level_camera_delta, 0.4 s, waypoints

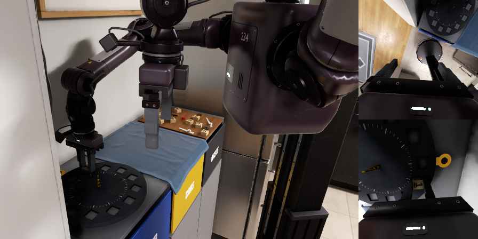R -273 504 733, 0 100 0, -90 0 43, 27. L -25 211 446, 0 100 0, 15 0 99, 110. Base. Camera 553, 2 40 91, 100 -5 0

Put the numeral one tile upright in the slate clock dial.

R500501500500500500510 L500500500 B500500500
